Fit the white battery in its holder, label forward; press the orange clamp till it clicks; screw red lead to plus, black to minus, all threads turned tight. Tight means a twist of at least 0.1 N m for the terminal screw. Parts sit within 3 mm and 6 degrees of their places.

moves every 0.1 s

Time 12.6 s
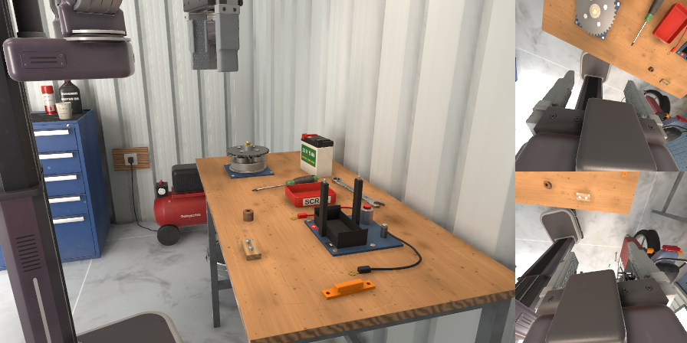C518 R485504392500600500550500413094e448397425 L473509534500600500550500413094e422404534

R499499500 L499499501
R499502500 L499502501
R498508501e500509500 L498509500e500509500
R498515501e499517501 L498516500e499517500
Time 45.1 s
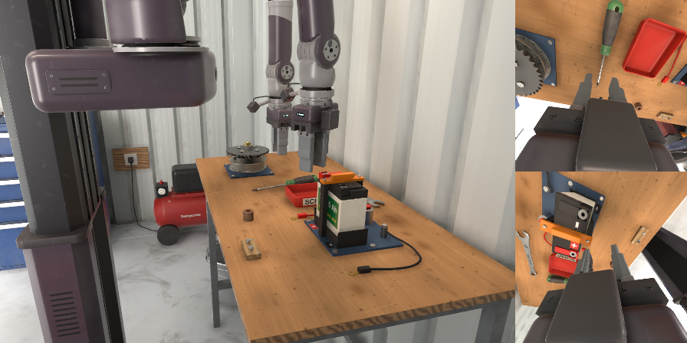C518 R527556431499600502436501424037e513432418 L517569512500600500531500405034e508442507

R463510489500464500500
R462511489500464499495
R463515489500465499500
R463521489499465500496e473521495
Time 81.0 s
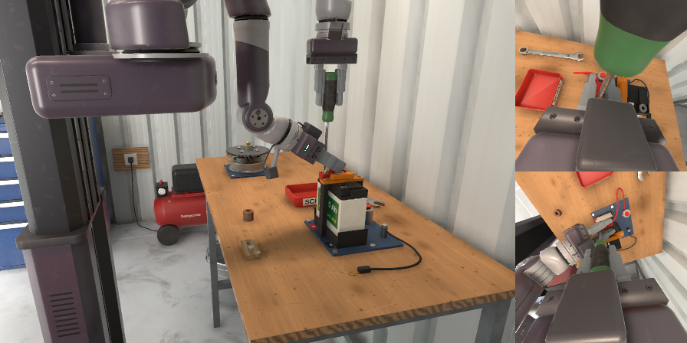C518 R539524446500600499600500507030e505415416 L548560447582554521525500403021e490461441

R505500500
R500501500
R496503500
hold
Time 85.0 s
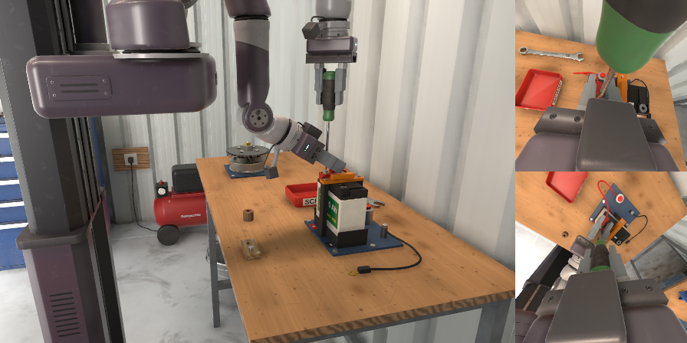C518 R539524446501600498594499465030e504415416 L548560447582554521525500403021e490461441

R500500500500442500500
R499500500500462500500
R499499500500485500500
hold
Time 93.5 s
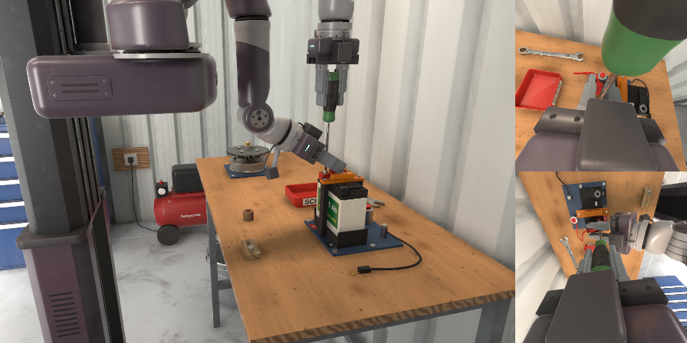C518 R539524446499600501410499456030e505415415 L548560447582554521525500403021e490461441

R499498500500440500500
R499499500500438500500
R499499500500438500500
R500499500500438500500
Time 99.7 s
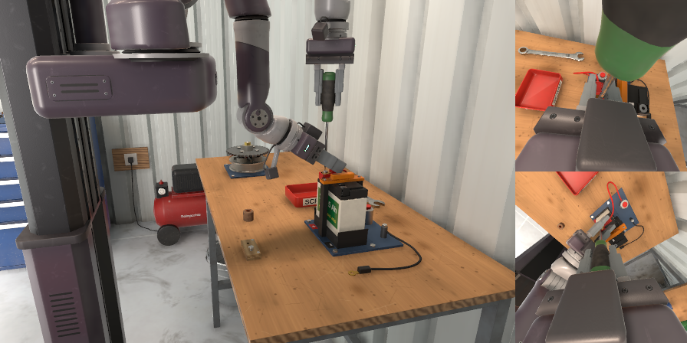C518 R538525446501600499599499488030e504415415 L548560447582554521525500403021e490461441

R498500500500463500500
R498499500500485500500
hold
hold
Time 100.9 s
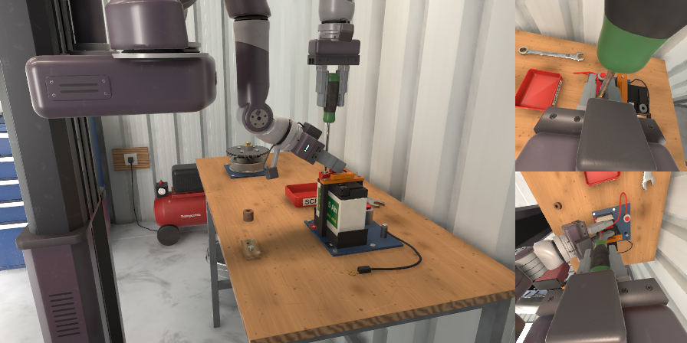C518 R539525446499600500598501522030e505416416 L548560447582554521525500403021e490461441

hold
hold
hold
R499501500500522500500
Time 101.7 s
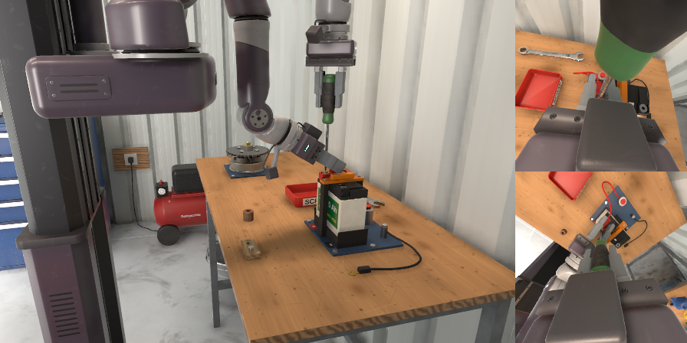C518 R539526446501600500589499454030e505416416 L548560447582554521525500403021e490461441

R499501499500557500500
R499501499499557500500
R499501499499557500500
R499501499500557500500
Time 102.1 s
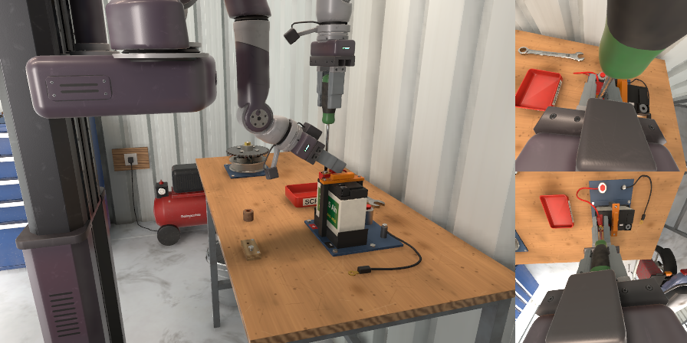C518 R539526446500600500529500404030e505416416 L548560447582554521525500403021e490461441

R499501499500557500500
R499501499500556500500
R499501499500557500500
R498501499499557500500
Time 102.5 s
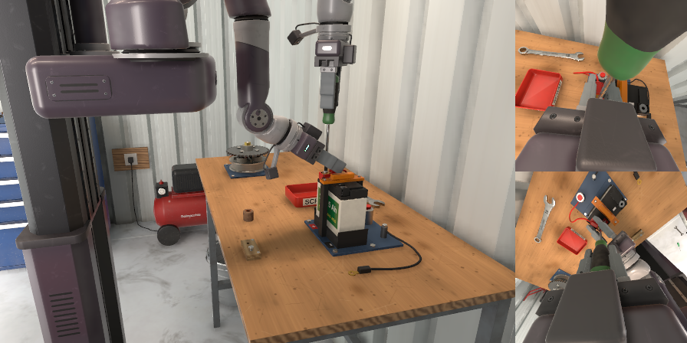C518 R539526446499600500451500413030e505416416 L548560447582554521525500403021e490461441

R498501499499557500500
R498502499500556500500
R498501499500552500500
R498498499500531500500
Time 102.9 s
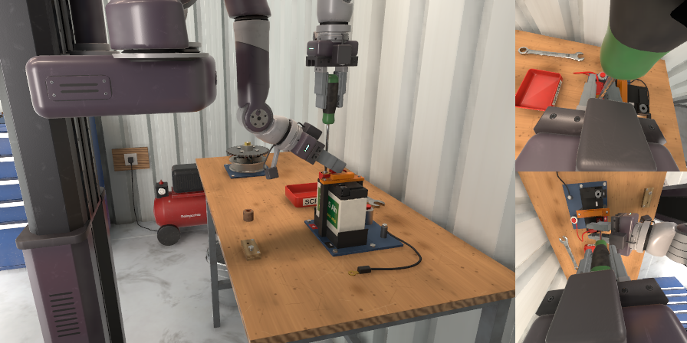C518 R539526446500600501404500473030e505416415 L548560447582554521525500403021e490461441

R499496499500503500500
R499495500499472501500
R499496500500450500500
R499498500500440500500
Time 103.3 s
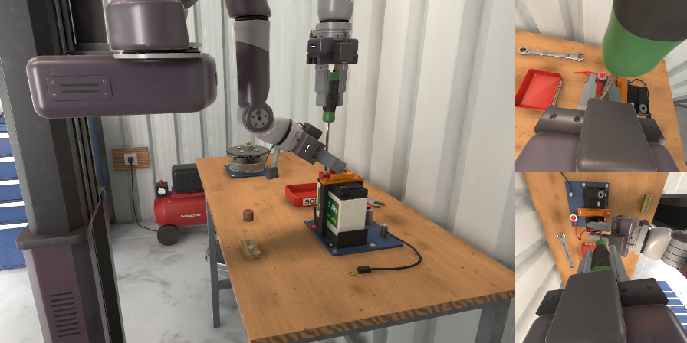C518 R539525446499600500416500446030e505415415 L548560447582554521525500403021e490461441

R499499500500438500500
R500499501500438500500
R500499501500438500500
R499499500500438500500
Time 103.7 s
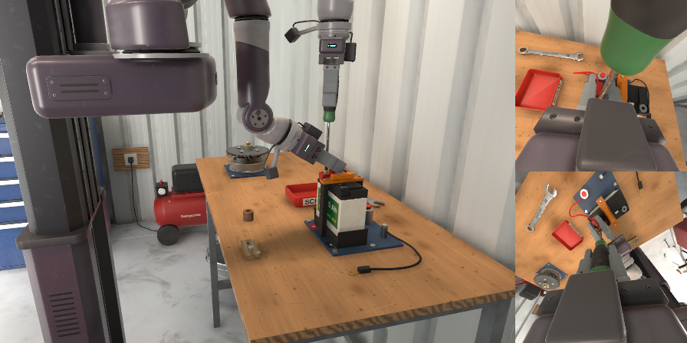C518 R539525446500600500477500403030e505416415 L548560447582554521525500403021e490461441

R499499500500437500500
R499499500500437500500
R499499501500437500500
R499499501500438500500
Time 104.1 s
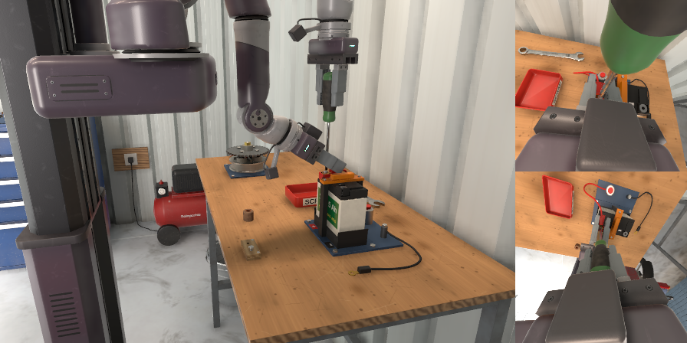C518 R539525446500600500570500429030e505415415 L548560447582554521525500403021e490461441

R499499500500438500500
R499500500500437500500
R499500500500441500500
R499500500500462499500
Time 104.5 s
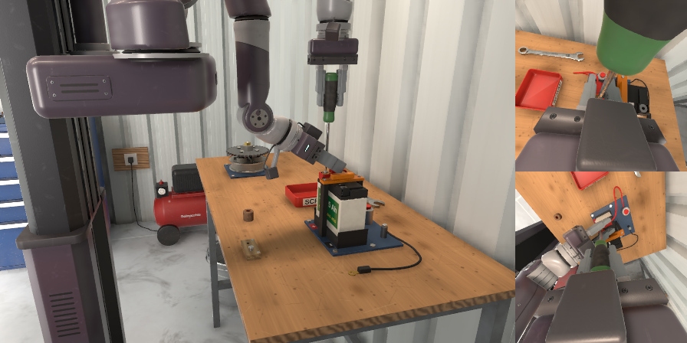C518 R539525446500600500600500509030e505416415 L548560447582554521525500403021e490461441

hold
hold
R499499500500500500500
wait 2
R498499500500499500500
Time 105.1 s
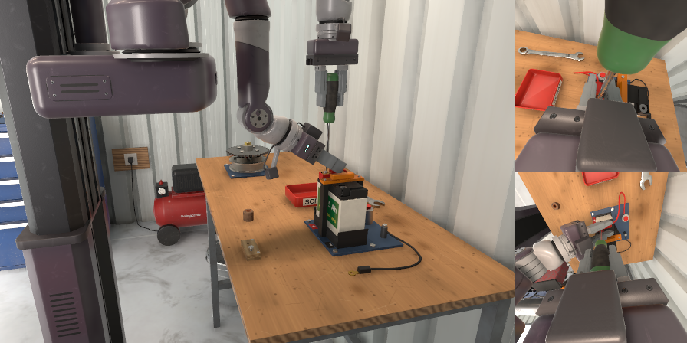C518 R539525446501600500598499522030e504416415 L548560447582554521525500403021e490461441

R498500500
R496500499
R495500499
R494500498
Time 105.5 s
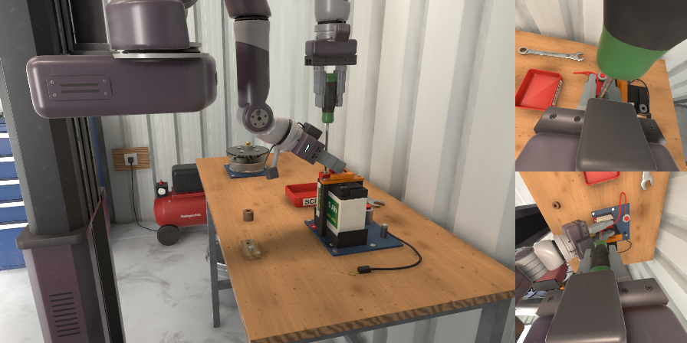C518 R539525446501600500597499523030e504415415 L548560447582554521525500403021e490461441

R494500499500500501500
R497501500
R501502500
R502502500
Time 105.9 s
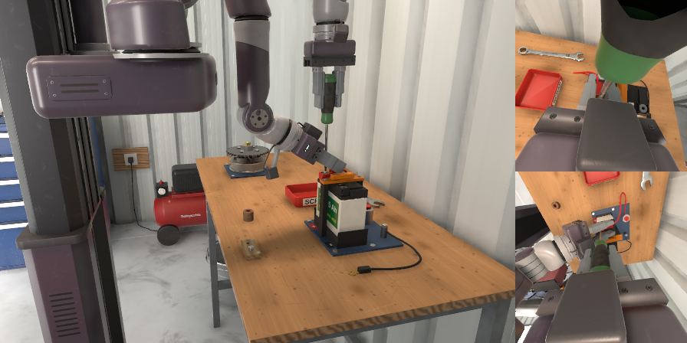C518 R538525446502600500597498523030e504415415 L548560447582554521525500403021e490461441

hold
R499501500
hold
R499501500500503500500
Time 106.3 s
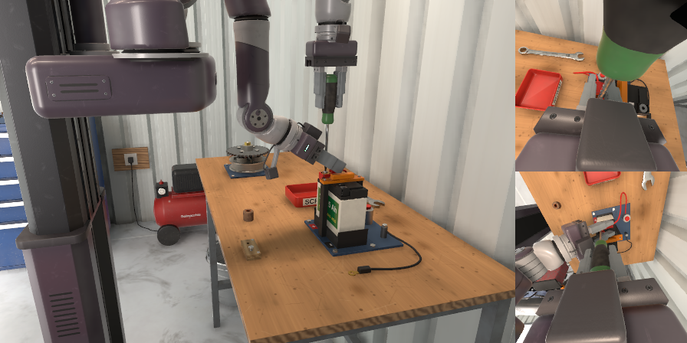C518 R539526446501600500597499523030e505416416 L548560447582554521525500403021e490461441

R499501500500522500500
R499501500500543500500
R499501500500554500500
R499501500500556500500
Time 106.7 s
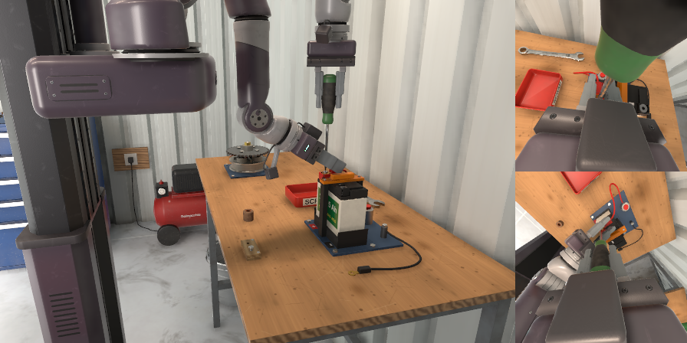C518 R539526446501600500596499474030e505416416 L548560447582554521525500403021e490461441

R500501499500557500500
R500501499499557500500
R499501499499557500500
R499501499499557500500
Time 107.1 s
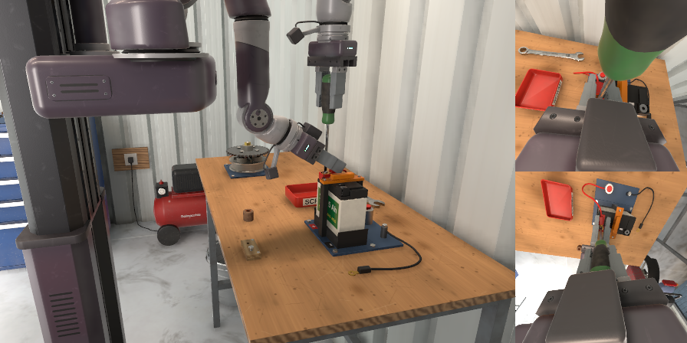C518 R539526446500600500548500412030e505416416 L548560447582554521525500403021e490461441

R499501498499557500500
R499501498499557500500
R498501498499557500500
R498501498499557500500
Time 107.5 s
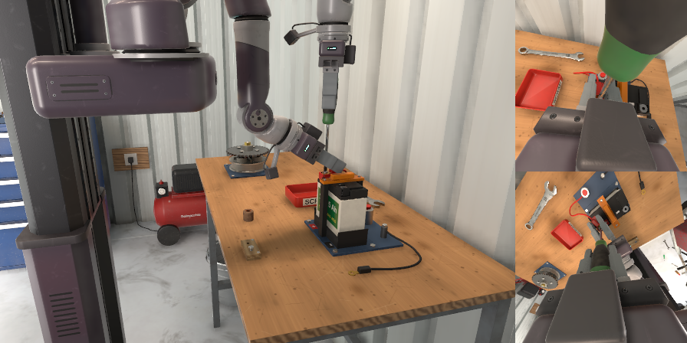C518 R539526446500600501470500405030e505416415 L548560447582554521525500403021e490461441

R498501498499556501500
R498501499499556501500
R498501499498557501500
R498501499499553501500
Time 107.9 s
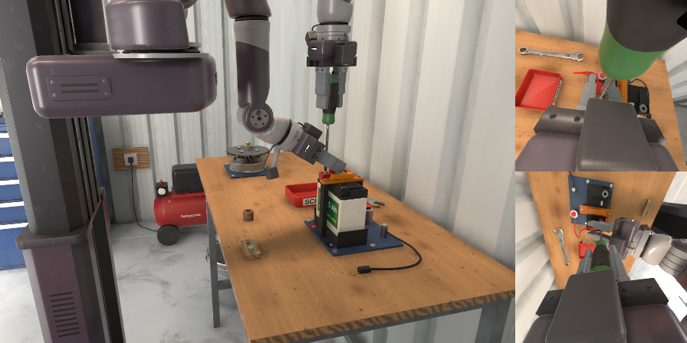C518 R539526446500600501415500447030e505416415 L548560447582554521525500403021e490461441

R497498498499530501500
R497495499499502501500
R498495499499472501500
R498497499499451501500
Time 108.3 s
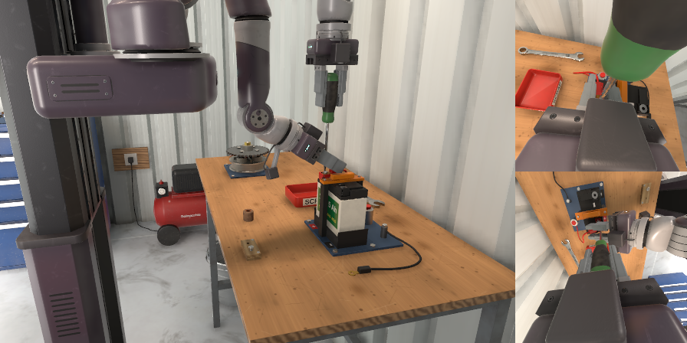C518 R539525445499600500407499464030e505415415 L548560447582554521525500403021e490461441

R499499500500440500500
R499499501501438500500
R499499501501438500500
R499499500500438500500
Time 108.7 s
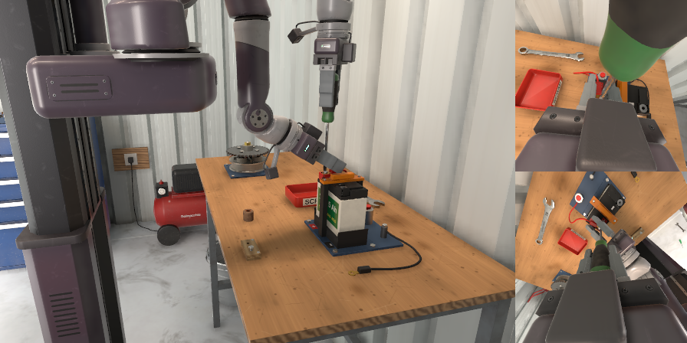C518 R539525446499600500467500406030e505416415 L548560447582554521525500403021e490461441

R499499500500437500500
R499499500500437500500
R498498500500438500500
R498499500500438500500
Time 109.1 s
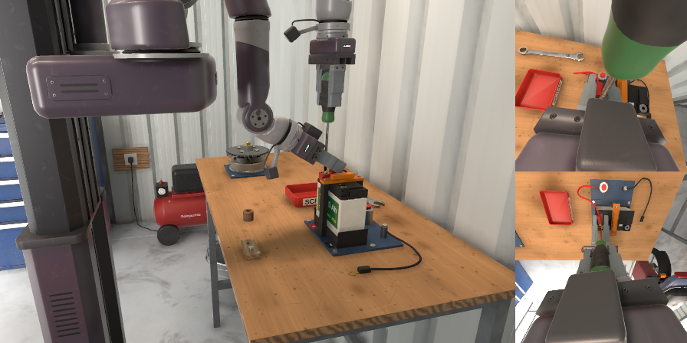C518 R539525446500600499553499415030e504415415 L548560447582554521525500403021e490461441

R498499500500437500500
R498499500500437500500
R499499500500437500500
R499500500500442500500
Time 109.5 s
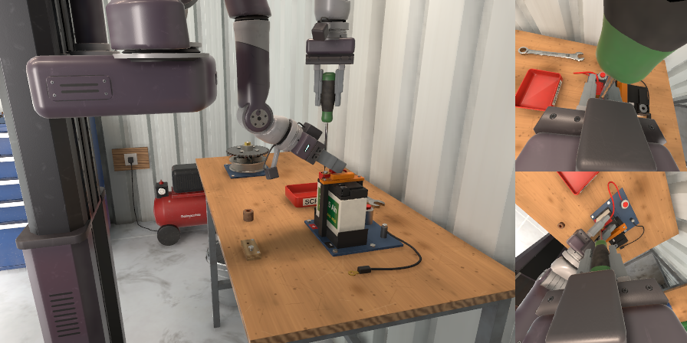C518 R538525446501600500599499489030e504415415 L548560447582554521525500403021e490461441

R499500500501462500500
hold
hold
R498499500500500500500
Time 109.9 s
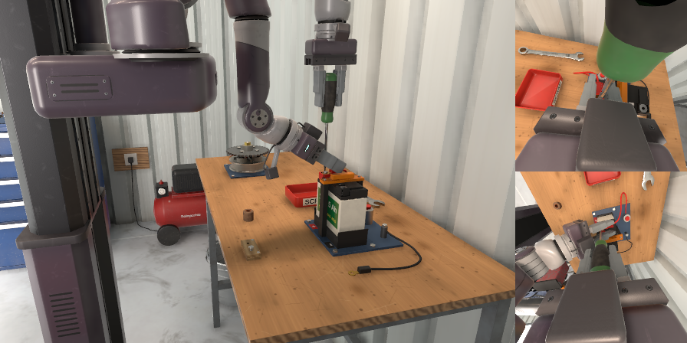C518 R538525446501600501598499522030e504415415 L548560447582554521525500403021e490461441

hold
hold
R499500500
R499501501499499500500
R501501501
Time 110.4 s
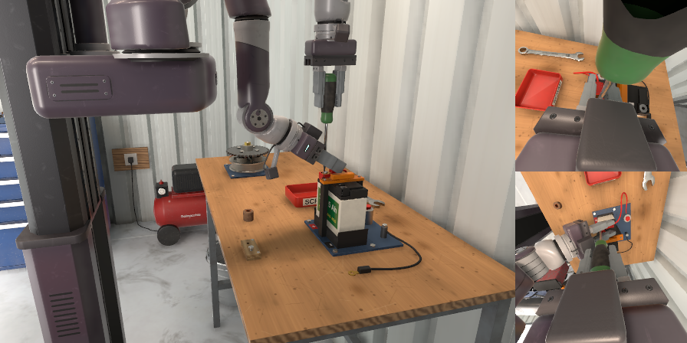C518 R538525446500600500597500523030e504415415 L548560447582554521525500403021e490461441

R503500501
R505500501
R504501501
R499502500
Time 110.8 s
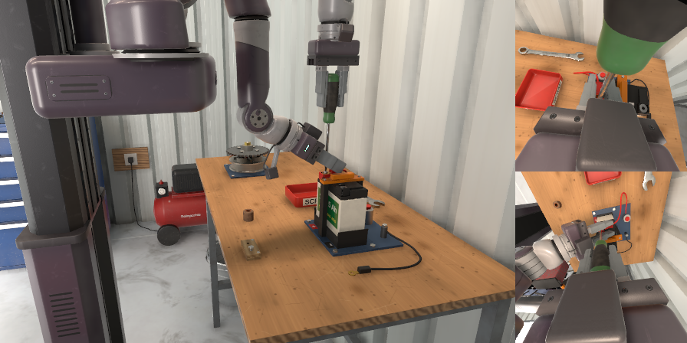C518 R540525446499600499597501523030e506416416 L548560447582554521525500403021e490461441

R496503499
R496503499
hold
R498501500
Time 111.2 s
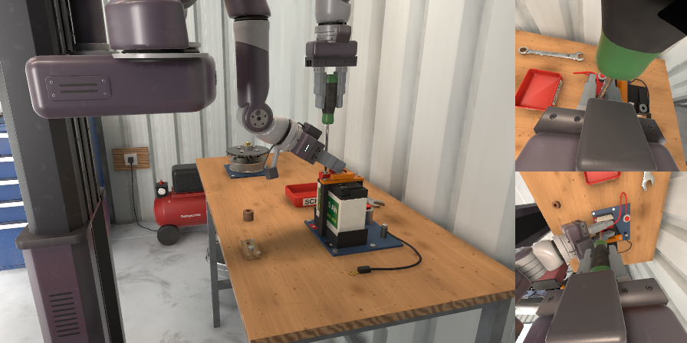C518 R539526446501600500597499523030e505416416 L548560447582554521525500403021e490461441

hold
hold
R498501500500522500500
R499501500500545500500
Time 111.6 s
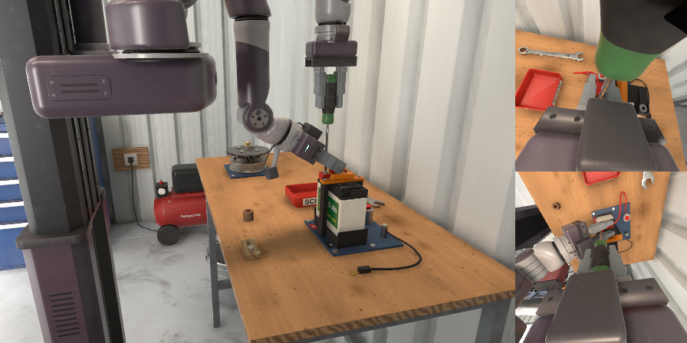C518 R539526446501600499599499513030e505416416 L548560447582554521525500403021e490461441

R499501500500556500500
R499501499500556500500
R499501499500556499500
R499501499500557499500
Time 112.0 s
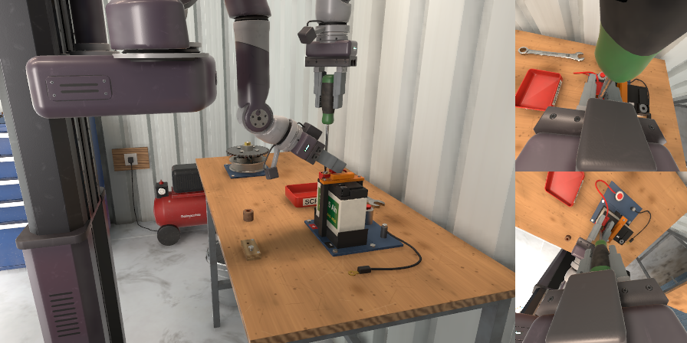C518 R539526446500600499579499439030e505416416 L548560447582554521525500403021e490461441

R499501499500557499500
R500501499500557500500
R500501499500557500500
R499501499499557500500
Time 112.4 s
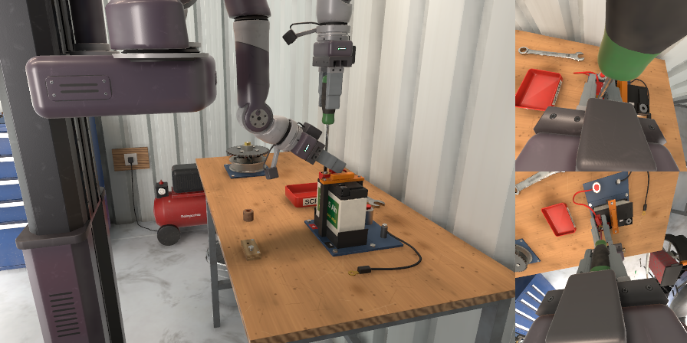C518 R539526446500600500510500400030e505416416 L548560447582554521525500403021e490461441

R499502499499556499500
R498502499499557499500
R498502498499557500500
R499502498499557500500
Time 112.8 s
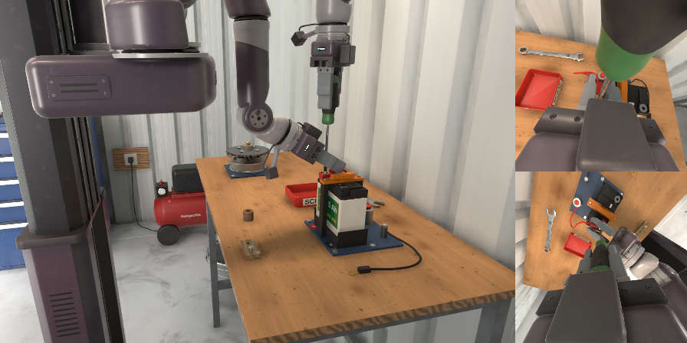C518 R539526446500600500435500424030e505416416 L548560447582554521525500403021e490461441

R499502498499557500500
R498501498499552500500
R498498498499530500500
R498496499499503500500
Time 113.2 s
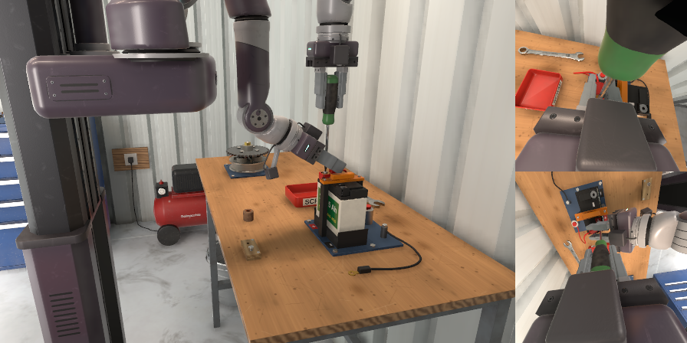C518 R539526446500600500402500480030e505416415 L548560447582554521525500403021e490461441

R498495500499472500500
R498496500500450501500
R499498500500440501500
R500499500500438501500
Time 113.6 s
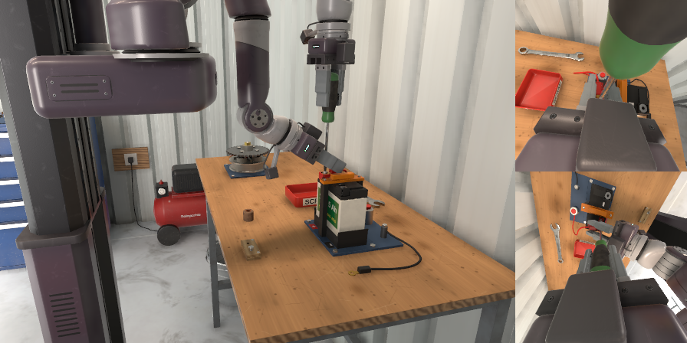C518 R539525446499600499430499429030e505416415 L548560447582554521525500403021e490461441

R500499501500438500500
R500499501501438500500
R499499500500437500500
R499499500500437500500
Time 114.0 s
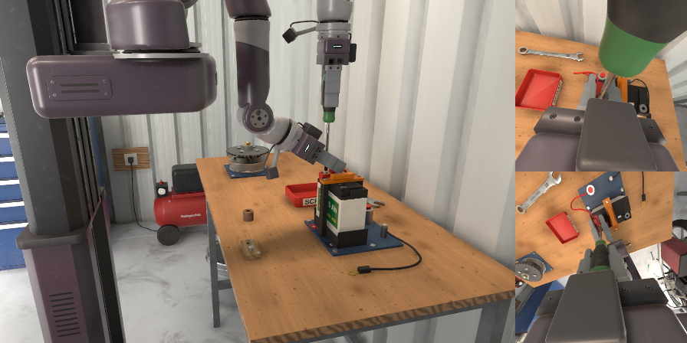C518 R539525446500600499512499401030e504416415 L548560447582554521525500403021e490461441

R499499500500438500500
R499499500500438501500
R499499500500437500500
R499499501500437500500
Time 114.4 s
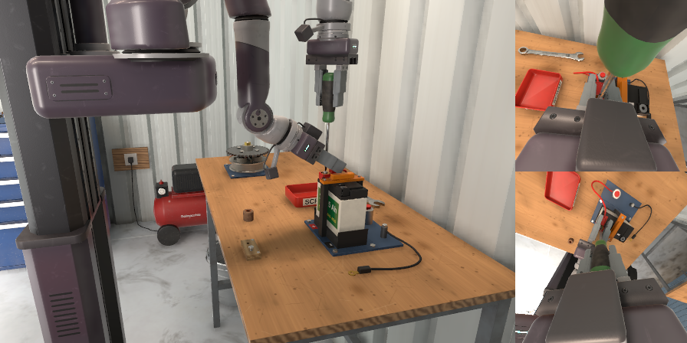C518 R539525446500600500585500447030e504416415 L548560447582554521525500403021e490461441

R499500501500437500500
R499500500500442500500
R499500500500463500500
R499499500500485500500
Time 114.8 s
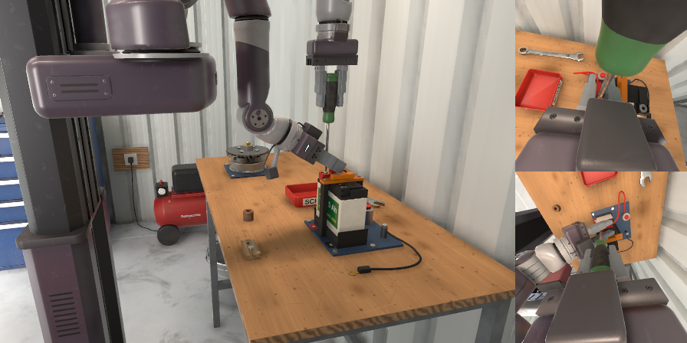C518 R539525446501600500599499517030e505416416 L548560447582554521525500403021e490461441

hold
hold
R499500500
R499501499
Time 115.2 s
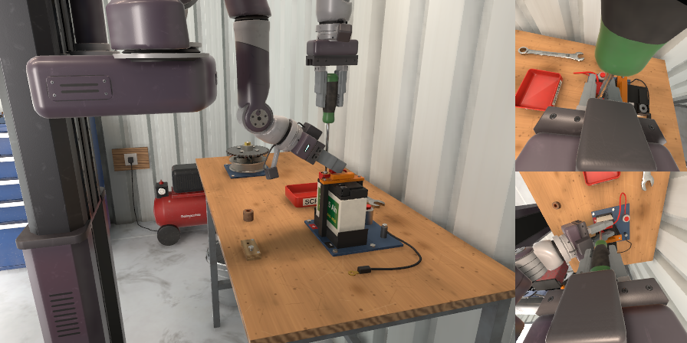C518 R539525446500600500597500523030e505416416 L548560447582554521525500403021e490461441

R497501499500499500500
R495500498
R493500498500500500500
R493501498
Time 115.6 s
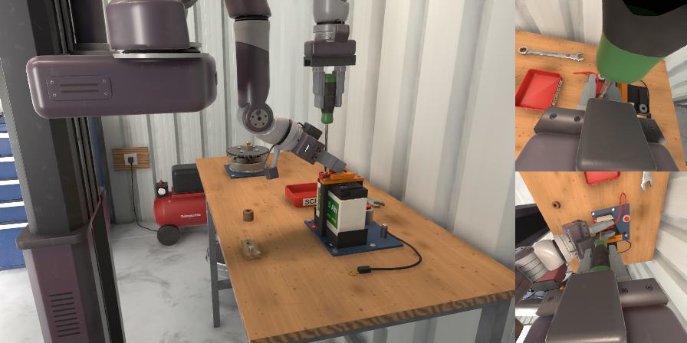C518 R538525446502600501597498523030e504415415 L548560447582554521525500403021e490461441

R497502500
R501503501
R502502501
hold
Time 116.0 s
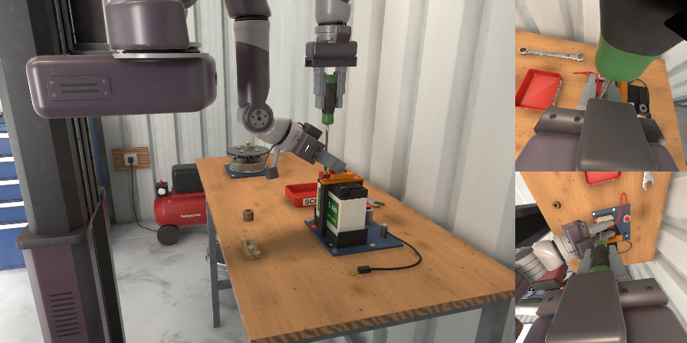C518 R539526446501600500597499523030e505416416 L548560447582554521525500403021e490461441

hold
hold
R499502500500522500500 L499499500500500499488
R499503500500544500500
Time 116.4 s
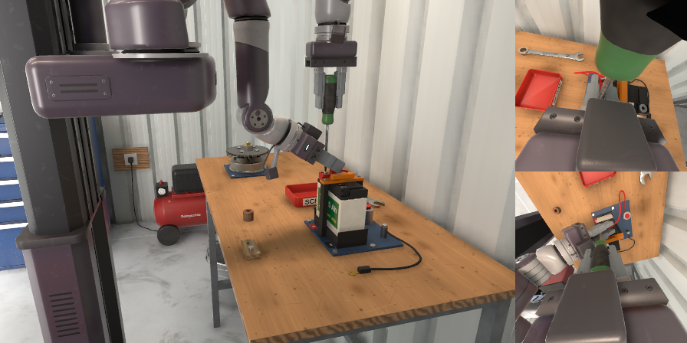C518 R539526446501600500600499504030e505416416 L548560447582553521525500403011e490461441

R500503500500554499500
R500503499500555500500
R500503499500556500500
R500503499500556499500 L500499499500500500497
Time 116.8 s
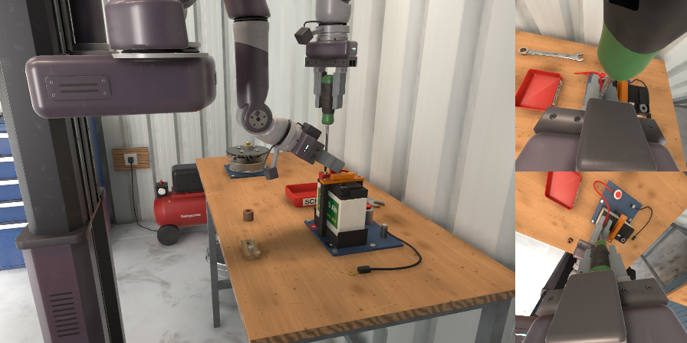C518 R539526446500600500574500432030e505416416 L548560447582553521525500403011e490461441

R500503499500555499500
R500503499500555500500
R500503499500556500500
R500503499499556500500
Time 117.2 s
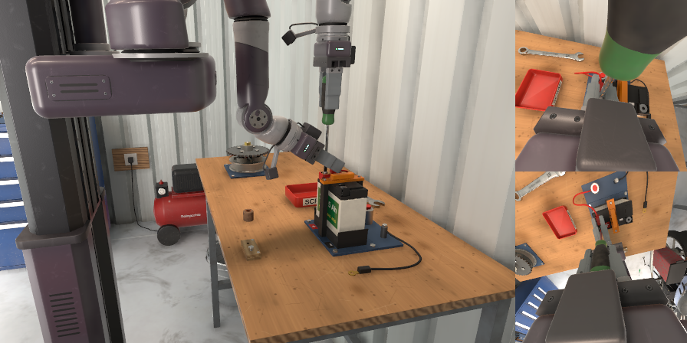C518 R539526446500600500514500401030e505416416 L548560447582553521525500403011e490461441

R499503498499556500500
R499503498499556500500
R499503498499556500500
R499503498499556500500
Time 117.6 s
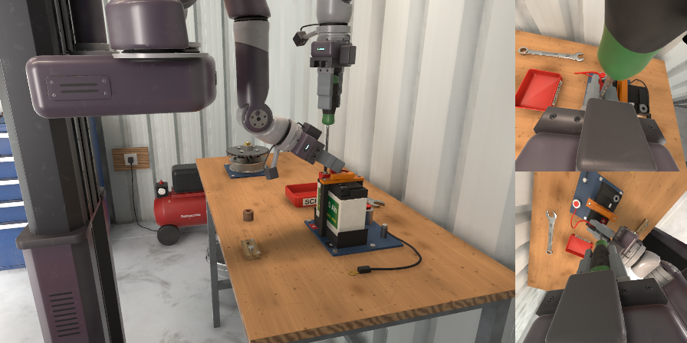C518 R539526446500600500432500427030e505416416 L548560447582553521525500403011e490461441

R498503498499555500500
R498503498499555500500 L499499499
R498503498499556500500
R498503498499553500500
